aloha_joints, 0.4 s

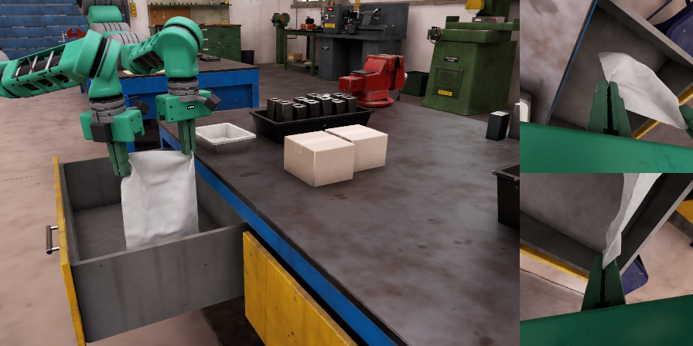R joints -11 10 62 31 140 127 37, 558 -106 290, 0 8 -100, 94 35 3, 2. L joints -18 36 33 33 135 127 144, 606 33 308, 1 0 -100, -17 -99 0, 2. Torso joints 205. Base. Camera 1286 -553 603, -59 72 -36, 78 63 -1
[-0.323, 0.630, 0.577, 0.572, 2.360, 2.208, 2.515, 0.02, -0.197, 0.175, 1.074, 0.537, 2.435, 2.214, 0.641, 0.02, 0.205, 0.000, 0.000, 0.000]

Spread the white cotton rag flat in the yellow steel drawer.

[-0.320, 0.650, 0.506, 0.567, 2.406, 2.128, 2.557, 0.04, -0.213, 0.201, 1.054, 0.493, 2.401, 2.172, 0.483, 0.00, 0.205, 0.000, 0.000, 0.000]
